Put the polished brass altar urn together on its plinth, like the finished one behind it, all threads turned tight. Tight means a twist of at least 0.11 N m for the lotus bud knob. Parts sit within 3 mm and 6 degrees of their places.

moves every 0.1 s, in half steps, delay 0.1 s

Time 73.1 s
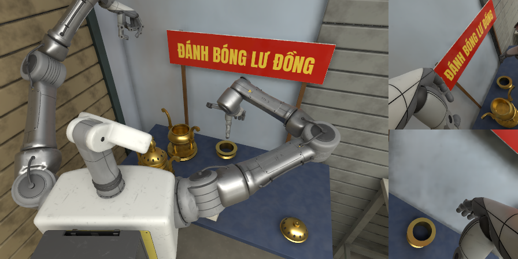C538 R536670471500600498548502588104t507473626i525628625m506629625r489628622e588620389 L431569503500600500420500440015t516472622i518427623m507453580r489457571e371572433

R492592549t499502501i500497502m500499501
R492592549t500500499i501500500
R492590549504502498500t500501500i500501500
R492590549504504500500
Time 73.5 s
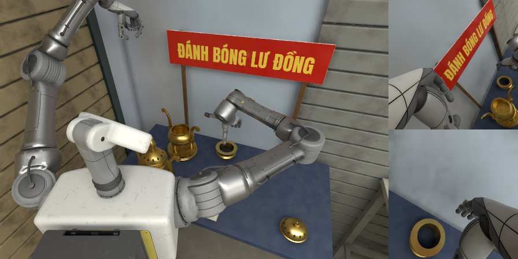C538 R535690482500600498549501587104t507475626i525627626m506628626r489628622e585632398 L431569503500600500420500440015t516472622i518427623m507453580r489457571e371572433

R493588547503504501500
R495582541502504499500
R495564534
R494546523
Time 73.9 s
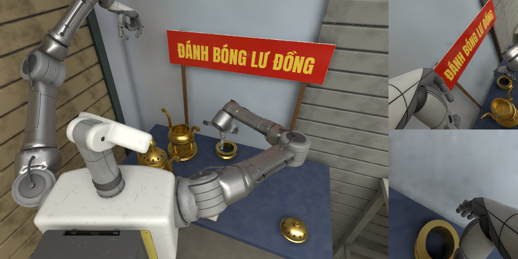C538 R534707491500600499551501586104t507475626i525628625m506628626r489628622e580642405 L431569503500600500420500440015t516472622i518427623m507453580r489457571e371572433

R497522511
hold
hold
hold
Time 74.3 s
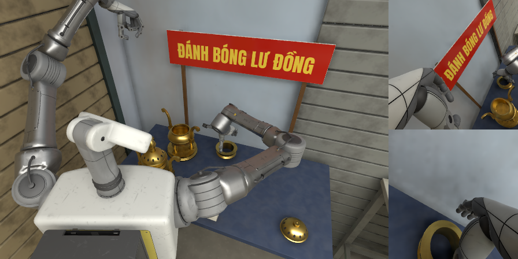C538 R534710493500600500552500586104t507475626i525628625m506628626r489628622e579644406 L431569503500600500420500440015t516472622i518427623m507453580r489457571e371572433

hold
hold
R498496501
hold
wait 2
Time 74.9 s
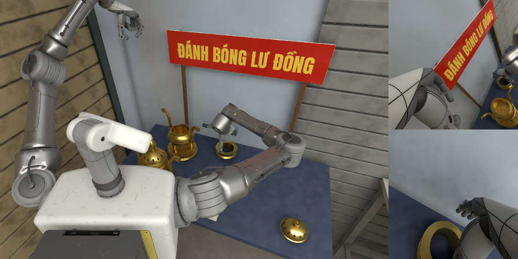C538 R534710493500600500552500586104t507475626i525628625m506628626r489628622e579644406 L431569503500600500420500440015t516472622i518427623m507453580r489457571e371572433

R496518497
R496536497
R496544497
R499540498t500502500i500496502m500498501r500499501
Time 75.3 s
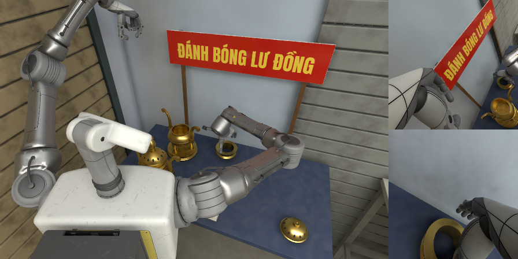C538 R533716493500600500552500586104t507475626i525628625m506628626r489628622e578647406 L431569503500600500420500440015t516472622i518427623m507453580r489457571e371572433

R499526498t501505502i500493505m500495504r500495504
R498510496t501505502i500494504
Rt501505502i500494503m500495503r500495504
Ri500493503m500495503r500494503
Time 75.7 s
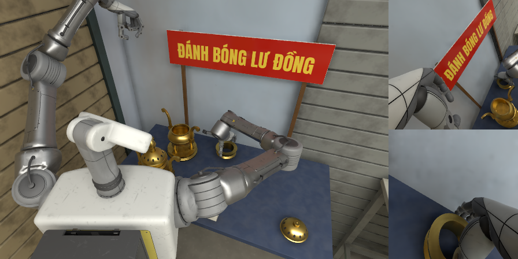C538 R534720493500600500552500586104t508480628i525621630m506623630r489623626e577649406 L431569503500600500420500440015t516472622i518427623m507453580r489457571e371572433

Ri500495503m500495503r500494503
Rt500502501m500496503r500494503
Rt500503502i500502499m500495503r500496503
Rt500504503m500495503r500496503
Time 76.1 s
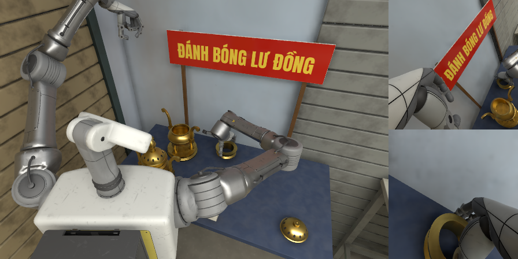C538 R534720493500600500552500586104t508484629i525618632m506618633r489617629e577649406 L431569503500600500420500440015t516472622i518427623m507453580r489457571e371572433

Rt500504503m500499500r500501500
Rt501505502
R497498499t500511502i500494502m500495500r500496501
Rt500522503i500487504m500489502
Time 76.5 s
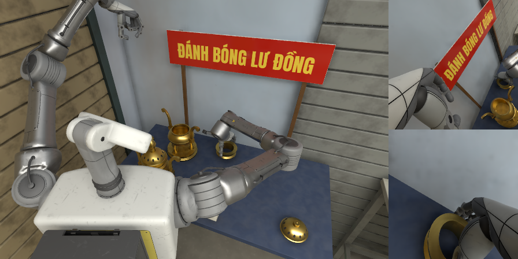C538 R534720493500600500552500586104t508487632i525618631m506617633r489618630e577649406 L431569503500600500420500440015t516472622i518427623m507453580r489457571e371572433

Rt500531503i499482505m500485502r500493502
Rt500531503i499485504r500493502
Rt500531503
Rt499531503i499487503
Rt499530503
R499496498t499530503
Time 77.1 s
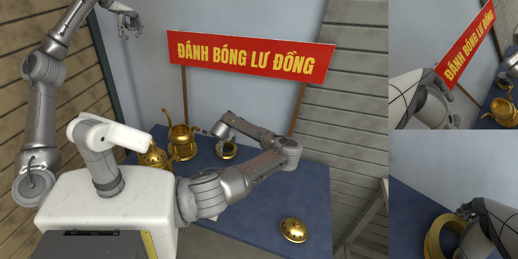C538 R534720493500600500552500586104t509489632i525615633m506615634r488616630e577649406 L431569503500600500420500440015t516472622i518427623m507453580r489457571e371572433

R499488498t499530503
R499480498t499530503r501493501
R497468499t499530502
R496458497t499530502m500486502
R498452496t498529502r501494501
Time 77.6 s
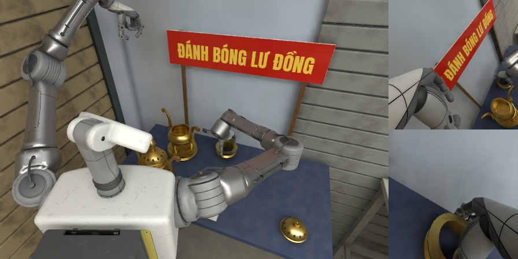C538 R534717493500600500552500586104t509490632i525616632m506616634r488617630e578646406 L431569503500600500420500440015t516472622i518427623m507453580r489457571e371572433

R499456498t498528502i498484504m500484502
R499474498t498527502
Rt498527502
Rt498527502
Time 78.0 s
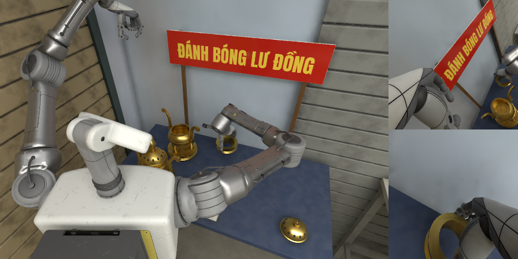C538 R534710493500600500552500586104t509490632i525617632m506617634r488617629e578644406 L431569503500600500420500440015t516472622i518427623m507453580r489457571e371572433

R496494497t497527502
R495490498t497527502m501483502
R488470504t497527502
R481446510500502500500t497527502i498485504
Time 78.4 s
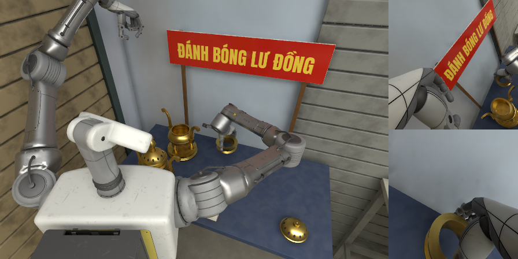C538 R533710493500600500552500586104t509490632i525616632m506617634r488617629e578643407 L431569503500600500420500440015t516472622i518427623m507453580r489457571e371572433

R470422516t497527502
R463406519500502500500t497527502
R457400522498502501500t497527502r502493502
R452402525t497527502
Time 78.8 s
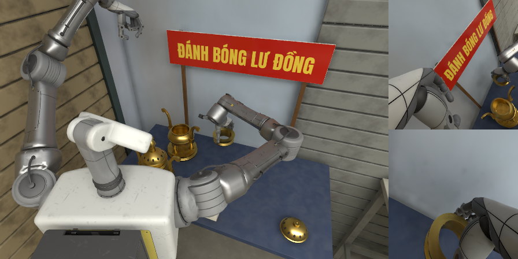C538 R527694497499600500553501585104t509490632i525616632m506617634r488617629e574636413 L431569503500600500420500440015t516472622i518427623m507453580r489457571e371572433

R446406526499502503500t496527502
R437412526t496527502r501492502
R431418527t496527502
R421428526500500500500t496527502
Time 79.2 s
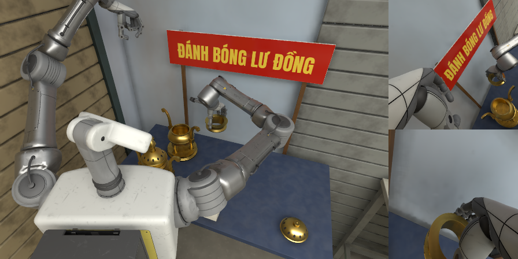C538 R516675503498600499554503584104t509490632i525616632m507617634r489617630e565629423 L431569503500600500420500440015t516472622i518427623m507453580r489457571e371572433

R409444521t496527502
R400462516t496527502
R395482506t496526502
R394500492502498499500t496526502m500483502e425510546
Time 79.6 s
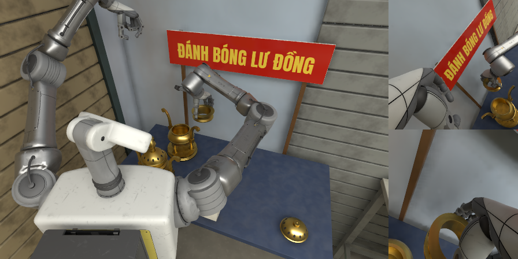C538 R496666508497600498554503584104t509490632i525616632m507617634r489617630e550625434 L431569503500600500420500440015t516472622i518427623m507453580r489457571e371572433

R398514477502496499500t496526502
R406524468t496526502
R426530467502498499500t496526502
R448538471t496526502
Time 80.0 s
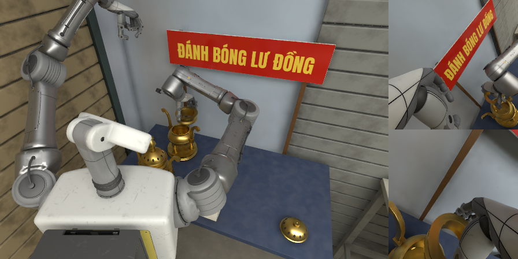C538 R476670504498600499553502585104t509490632i525616632m506616634r489617630e539629440 L431569503500600500420500440015t516472622i518427623m507453580r489457571e371572432

R475540482500498500500t496526502
R491536491t495526502
R498520496t495526502r501492502
Rt495526502
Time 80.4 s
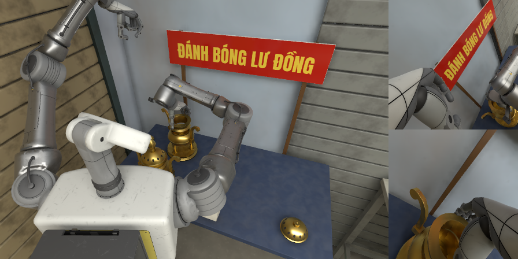C538 R471678501498600499552501585104t509490632i525616632m506616634r489617630e537633440 L431569503500600500420500440015t516472622i518427623m507453580r489457571e371572432

R501496497t495526502
Rt495526502
Rt495526502
Rt495526501
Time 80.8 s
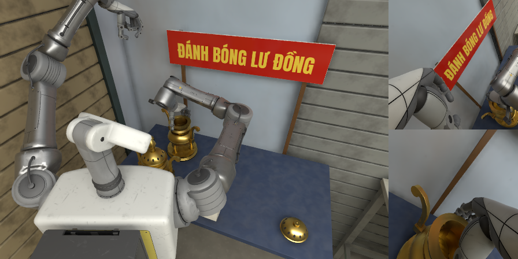C538 R471679501498600499552502586104t509490632i525616632m506616634r489617630e537633440 L431569503500600500420500440015t516472622i518427623m507453580r489457571e371572432

R501496497t495526501
Rt495526501r502491502
Rt495525501
R500494496t494525501m500482502
Rt494525501
Rt494525501
R501500497t494525501
R500506496502500499500t494525501
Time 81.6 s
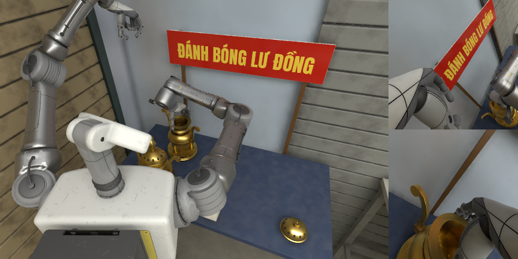C538 R471679501498600499552502586104t509490632i525616632m506617634r489617630e537633440 L431569503500600500420500440015t516472622i518427623m507453580r489457571e371572432

R500510496t494525501
R498512496t494525501
R499508498t494525501
Rt494524501
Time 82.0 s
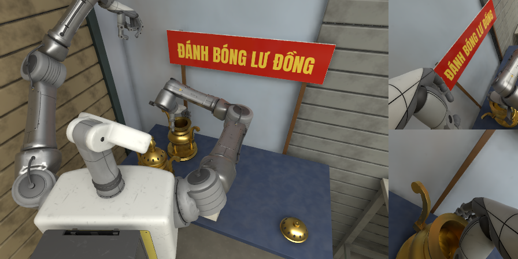C538 R471682500498600500552501586104t509490632i525616632m506617634r489617630e537634440 L431569503500600500420500440015t516472622i518427623m507453580r489457571e371572432

Rt494524501
Rt494524501m501482502
Rt494524501i498486503
R499498498t496512502i499493502m500491502r501495501
Rt500501500i499500500m499500500r499500500
Rt500499500i500501500r500501500
R500498496i500501499m500501499r500501499
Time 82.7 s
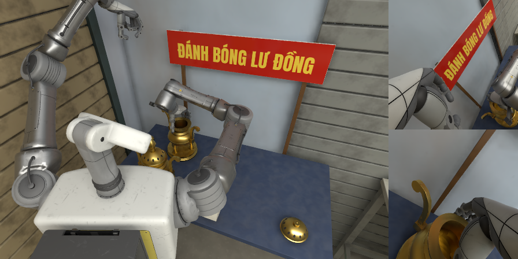C538 R471682501498600500552501586104t508487632i525618632m506618634r488618629e537634440 L431569503500600500420500440015t516472622i518427623m507453580r489457571e371572432

Rt500501500i500501499m500501499r501501499
Rt500501501i500501499r500501499
Rt500497500i500505497m500505497r500505497
Rt499491495i500509494m500508493r500508495
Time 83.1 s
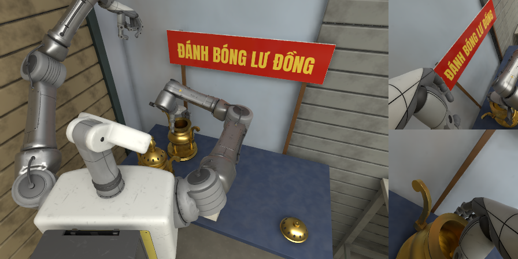C538 R471682500498600500552501586104t508486632i525620630m506620632r489620628e537634440 L431569503500600500420500440015t516472622i518427623m507453580r489457571e371572432

Rt499486492i499511492m500510491r500510493
R499498498t499489494i499511492m500508493r500507494
Rt499495498i500506496m500503498r500504496
Ri500502499m500499501r500501499
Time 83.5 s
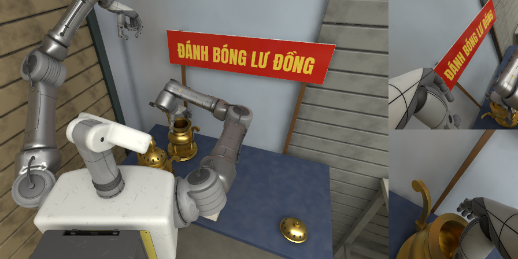C538 R471682500499600500552501586104t507476626i525632621m506630624r489630620e537634440 L431569503500600500420500440015t516472622i518427623m507453580r489457571e371572433

Rt500499499i500499501r500499501
Ri500498502
Ri500497502
Ri500497502
R499484498i500497502
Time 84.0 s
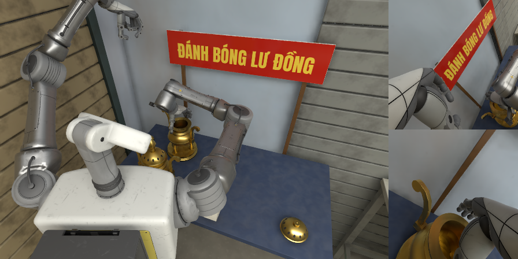C538 R471682500499600500552501586104t507476626i525629624m506628625r489629621e537634440 L431569503500600500420500440015t516472622i518427623m507453580r489457571e371572433

R499456498e495486503
R501440497e499478503
R500440496e496468505
R498456496e496470500
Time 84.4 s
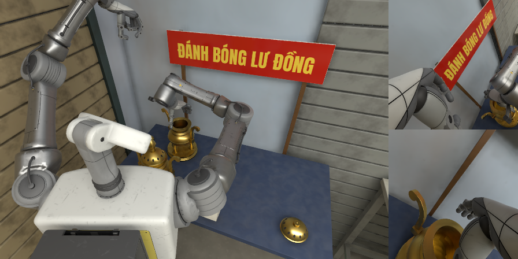C538 R471672500498600500552501586104t507476626i525628625m506628625r489629621e537629440 L431569503500600500420500440015t516472622i518427623m507453580r489457571e371572432

Re495482503
R499496498
hold
hold
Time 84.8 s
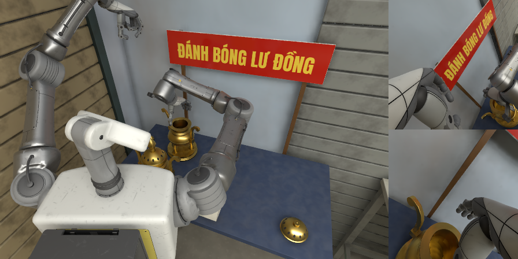C538 R471670500499600500552501586104t507476626i525628625m506628625r489629621e537627440 L431569503500600500420500440015t516472622i518427623m507453580r489457571e370572433

hold
hold
Rt500500501i500498502m500499501r500498501
Rt500504503i500493506m500495504r499475506
Rt501511506i501488508m501490507r498434492
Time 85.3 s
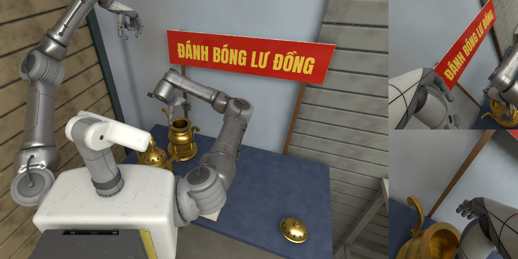C538 R471670500499600500552501586104t507476627i525626627m506627627r489622624e537627440 L431569503500600500420500440015t516472622i518427623m507453580r489457571e370572433

Rt502513506i501488507m501487508r500423465
Rt501510504i501491505m500489506r502444447
Ri500495502m500494503r502478463
Rr501496485
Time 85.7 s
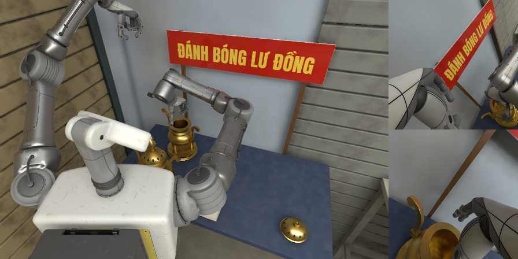C538 R471670500499600500552501586104t509489633i526613635m507613635r489543579e537627440 L431569503500600500420500440015t516472622i518427623m507453580r489457571e370572433

Rr500500493
R496498497t500502501i500501500m500497501
R476494492497494499500t501505501i500498500m500494501
R449490488495486498500t501508500i500495499m500491500
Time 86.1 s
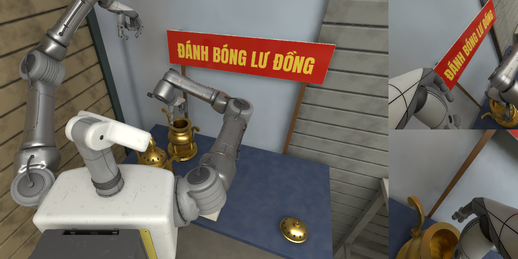C538 R469669500499600499551501586102t509491633i525609636m507610636r489544572e536626441 L431569503500600500420500440015t516472622i518427623m507453580r489457571e370572433

R423492486494478497500t502510501i500491500m500490500
R405500487494472497500t501508500i500491499m500489499
R399514492494470497500i500490500m500489500
R402528502495472498500t501502498i500490500m500489500
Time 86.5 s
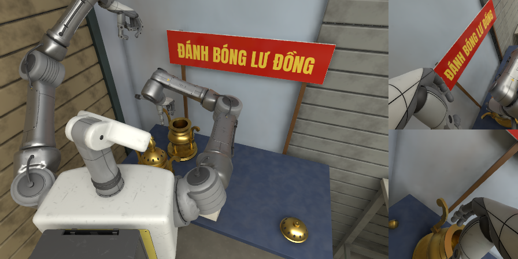C538 R451670498502600494534505594079t511502634i525597635m507597635r489543572e523625445 L431569503500600500420500440015t516472622i518427623m507453580r489457571e370572433

R413546514496474500500t501505500i500489500m500489500e430534514
R423560525498474501500t501509500i500489500m500489500e439546509
R438572532502478504500t502511500i500496500m500495500
R451576539505482504500t502511500i500496500m500495500
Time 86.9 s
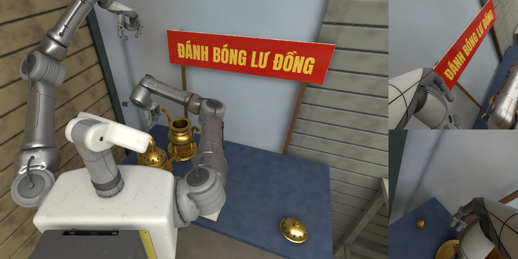C538 R434682503504600492516507598058t512510634i525585636m507584635r489543572e509632447 L431569503500600500420500440015t516472622i518427623m507453580r489457571e371572433

R462582547505484504500t501505500i500499500m500499500
R471582552507486505500t500506500i500494499m500495499r500500499
R480580553510488506500t500500501i500499500m500499500
R489574553510490506500t500503500i500499500
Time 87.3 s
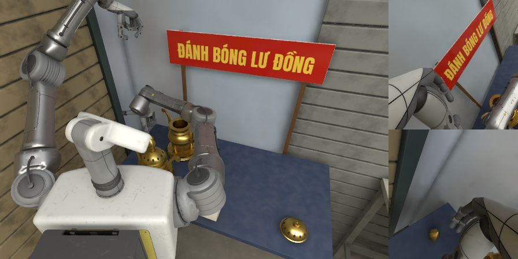C538 R426699513502600495505504600047t513517634i525581635m507581635r489543571e501641447 L431569503500600500420500440015t516472622i518427623m507453580r489457571e371572433

R495558543509494504500t500506499i500498500m500498500
R498540530t501516497i500492499m500493498r500500497
R501520515505498502500t500501500i500499500m501500500r500500501
Ri500503501m500503501
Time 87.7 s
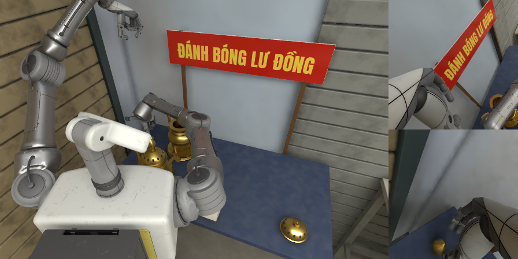C538 R425709521501600499502501600033t515527633i525577635m507577634r489543569e497646446 L431569503500600500420500440015t516472622i518427623m507453580r489457571e371572433

Rr500500502
Ri500502500
hold
hold
R501516497501502502500
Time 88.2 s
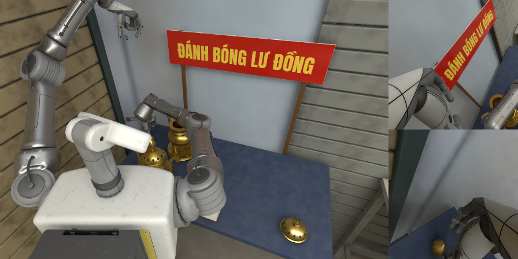C538 R425709521500600500502500600045t514520634i525581635m507581636r489543571e498647446 L431569503500600500420500440015t516472622i518427623m507453580r489457571e371572433

R501534497
R501546497e486536491
R501546497t500502500i500498500m500498500
R500546496t501506500i500495500m500495500
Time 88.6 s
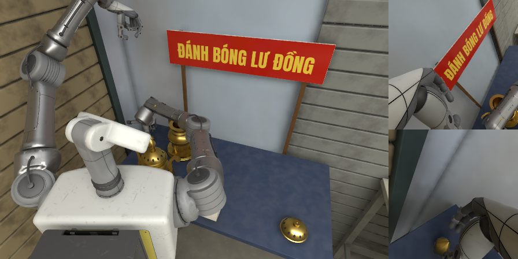C538 R425716521500600500502500600045t514520634i525581635m507581636r489543571e496652445 L431569503500600500420500440015t516472622i518427623m507453580r489457571e371572433

R501538497m500495500
R501522497t501505500i500495500m500495500
Rt500501500i500495500m500495500
Rt500499500i500495500m500495500
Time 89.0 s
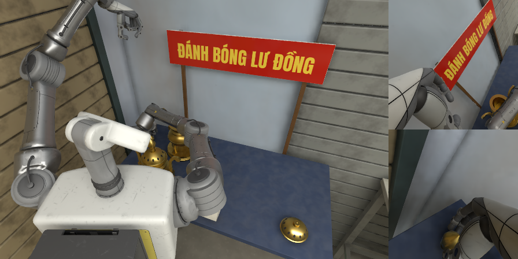C538 R425723521500600500502500600034t514525634i525575635m507575636r489543571e495655444 L431569503500600500420500440015t516472622i518427623m507453580r489457571e371572433

Ri500495500m500499500
Ri500495500
Rt500501500i500499500m500498499
Rt501508499i500498499m500495499r500500499
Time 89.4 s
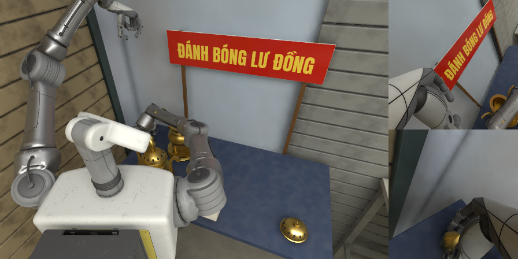C538 R425723521500600500502500600033t514523634i526571636m507574636r489543571e495655444 L431569503500600500420500440015t516472622i518427623m507453580r489457571e371572433

Rt501512498i499497499m500494498r500500497
Rt501510498m500496499
Rt501510498i499495499m500495498r500500497
R503490496t501511498m500494498r500500497
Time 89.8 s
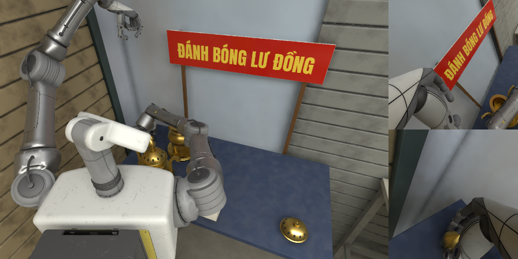C538 R425723521500600500502500600030t514526634i525571635m507572635r489543569e495655444 L431569503500600500420500440015t516472622i518427623m507453580r489457571e371572433

R503480496t501512498r500500497
R501468497t501512497i500494498r500500497
R501460497t501512497m500493498r500501497
R501458497t501513497i499494498r500501497
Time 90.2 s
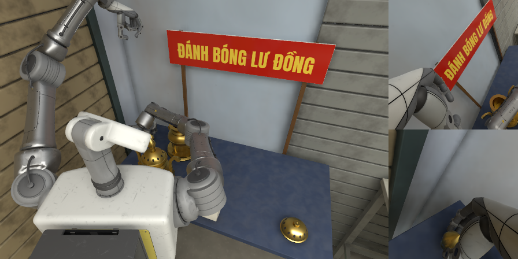C538 R425719521500600500502500600029t515526634i526571635m507572635r489544565e496652445 L431569503500600500420500440015t516472622i518427623m507453580r489457571e371572433

R504462498t501515496i499493498m499492497r500501497
R501474497t501517496
Rt501518496i499492498m499490497r500501498
Rt501517496
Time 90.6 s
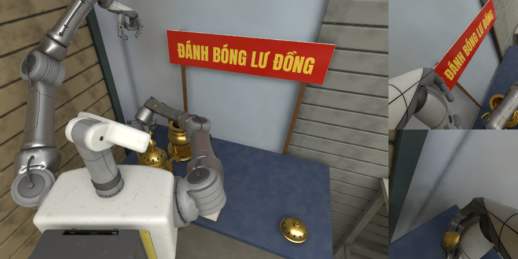C538 R425713521500600500502500600029t515526634i526570635m506571635r489545562e497649445 L431569503500600500420500440015t516472622i518427623m507453580r489457571e371572433

Rt501517496m500491497r500502499
R502494495t501518496
R501474479500502504500t501518496
R500450462499506507500t501518496
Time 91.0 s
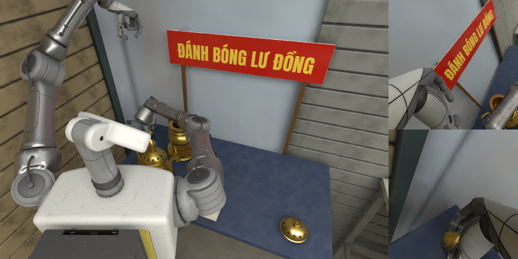C538 R425713520499600500503500600028t515526634i526570635m506571635r489547560e499649446 L431569503500600500420500440015t516472622i518427623m507453580r489457571e371572433

R503428444501510511500t501518496
R505414432500512513500t501518496e547480503
R508408426498514514500t501518496
R512410424496516513500t501518496
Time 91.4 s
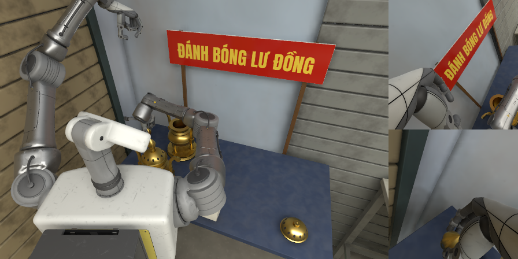C538 R425698509491600502510499600028t515526634i526570635m506571635r489547560e510644446 L431569503500600500420500440015t516472622i518427623m507453580r489457571e371572433

R517412421494520514500t501518495
R525416419494522514500t501518495
R536422418491526514500t501518495
R544428416489528513500t501518496e537482494
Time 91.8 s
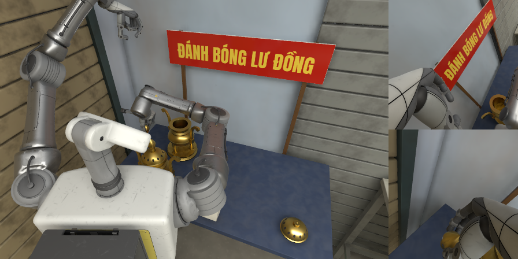C538 R429680493480598501524504597028t515526634i526570635m506571635r489547560e519637446 L431569503500600500420500440015t516472622i518427623m507453580r489457571e371572433

R554438418486532512500t501518496e541484492
R562450420485534510500t501518496e549462490
R569462425484536508500t501518495e557434484
R571470429485536506500t501518495e560422480
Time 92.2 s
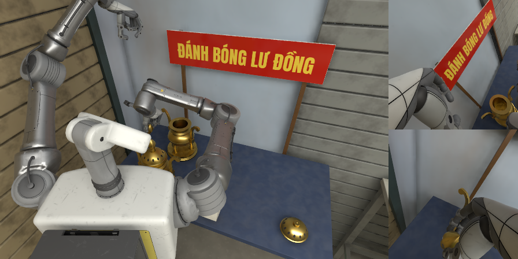C538 R440669476471596499545515588028t515526634i526570635m506571635r489547560e530629443 L431569503500600500420500440015t516472622i518427623m507453580r489457571e371572433

R576480433484538504500t501518495e557418475
R578488437483538502500t501518495e556416469
R580496442482538500500t501518496e556426464
R581500444482538500500t500518496e557452463
